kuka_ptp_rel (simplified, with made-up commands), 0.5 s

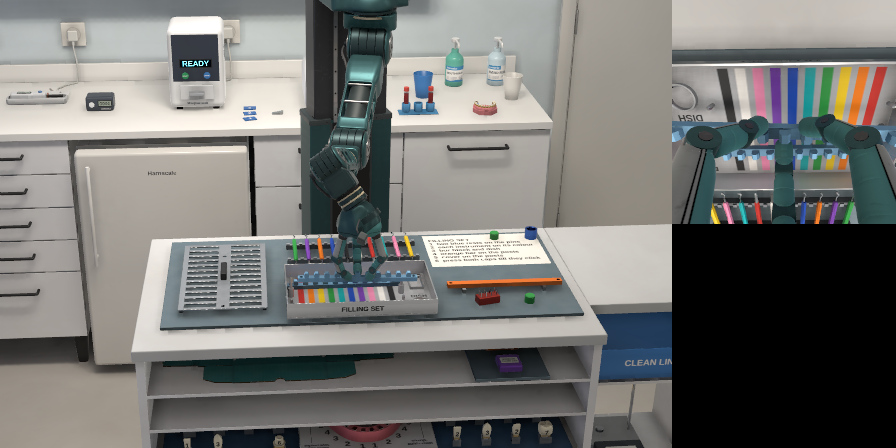R joints 27 55 55 38 -96 115, 625 -202 84, -1 0 -100, -68 -73 0, 25, tips 0 -26 154, 22 13 152, -9 5 154. Torso joints 654. Base. Camera 2624 -856 1139, -87 26 -41, 29 96 0

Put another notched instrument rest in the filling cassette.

PTP_REL {A1 1.48, A2 2.91, A3 -8.82, A4 0.07, A5 3.73, A6 -5.31}
GRIP(10.1)
